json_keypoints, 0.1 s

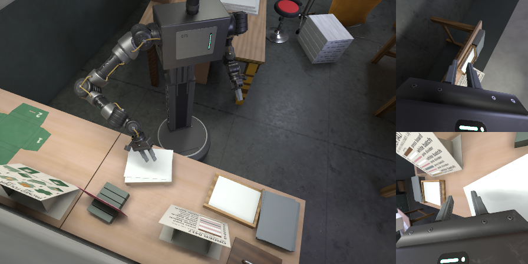R 526 -363 242, 61 23 -76, -38 -76 -53, 42. L 256 301 210, 87 0 -50, 50 0 87, 22. Base. Camera 1065 -380 1386, -47 24 -85, 33 94 8
{"right": {"points": [452.9, -390.1, 332.9, 538.0, -339.4, 258.4, 514.7, -386.4, 225.6]}, "left": {"points": [152.3, 301.5, 270.2, 266.7, 301.3, 228.2, 245.7, 301.3, 191.9]}, "base": [0.0, 0.0, 0.000]}

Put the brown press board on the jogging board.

{"right": {"points": [452.8, -391.2, 332.8, 537.9, -340.5, 258.3, 514.7, -387.5, 225.5]}, "left": {"points": [152.6, 301.0, 270.3, 267.0, 300.9, 228.2, 245.9, 300.9, 191.9]}, "base": [0.0, 0.0, 0.047]}
